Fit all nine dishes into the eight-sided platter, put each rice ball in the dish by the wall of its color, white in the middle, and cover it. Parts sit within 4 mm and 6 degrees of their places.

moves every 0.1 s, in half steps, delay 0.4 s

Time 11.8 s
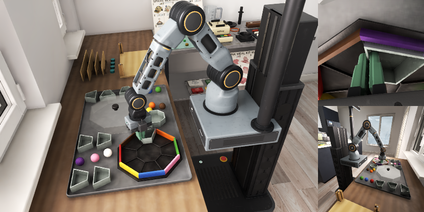C537 R468679442499600500586501551010e518563461

R500458500
R501438502500502500500
R497430504500504500500
R486438524500516500500
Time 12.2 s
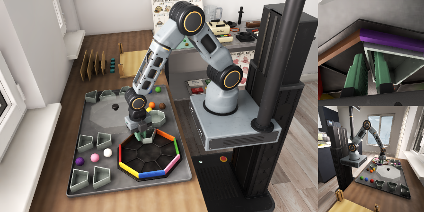C537 R468678442500600500586500551014e518562461

R466456555500536500500
R448476580500554500500
R440490596500566500500
R439498601500570500500
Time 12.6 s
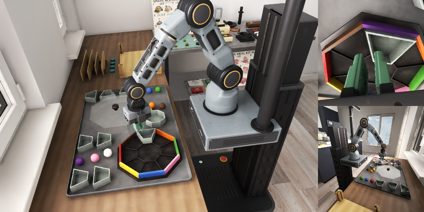C537 R467664444499600500589501546014e526557466

R435500603502572499500
R433502604502570499500
R435502603503570501500
R434502606501572502500
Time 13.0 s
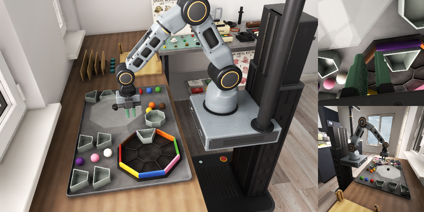C537 R455661463499600499600501503014e522558473

R434500606501572502500
R433502604500572500500
R433502604502570499500
R435504603503568501500
